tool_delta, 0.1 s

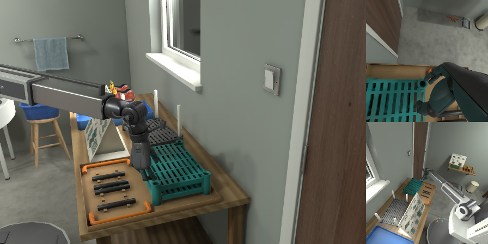R -115 590 1072, 28 78 55, -16 61 -78, 53, tips 15 14 122, 24 82 123, 6 82 123, -9 31 78, -18 32 71. Base. Camera 738, -1 36 93, 100 2 0

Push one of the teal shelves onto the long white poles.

R503517508500503501499t500500500i500500500m500499500r500500500l500500500 B500500500
